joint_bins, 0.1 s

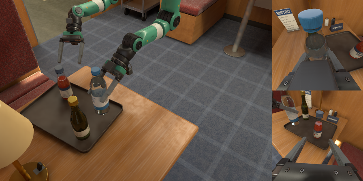R joints 0 -13 106 -138 48 -51, 372 -81 118, 71 49 -51, 57 -82 0, 80. L joints -3 -4 100 0 -39 0, 454 179 121, 84 -4 -54, -5 -100 0, 57. Torso joints 554. Base. Camera 817 662 704, -56 -46 -69, -62 78 -1

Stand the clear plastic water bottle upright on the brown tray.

128 128 128 128 128 128 255 128 128 121 128 134 128 166 128 128 128 128
